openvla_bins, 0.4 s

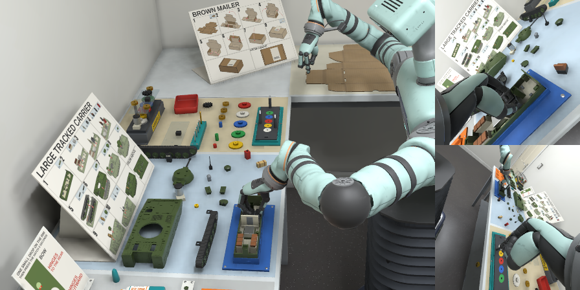R 290 -239 1733, 8 85 51, -66 43 -62, 0, tips 18 37 68, 15 40 104, 5 36 62. L 95 168 1386, 6 85 53, 98 5 -20, 11, tips 13 -27 104, 17 -51 105, 5 -51 105. Base. Camera 919, -9 -85 -52

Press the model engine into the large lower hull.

128 128 128 128 128 128 0 128 128 128 128 128 128 128 128 128 128 131 130 128 128 128 1 128 128 128 128 128 128 128 128 128 128 128 128
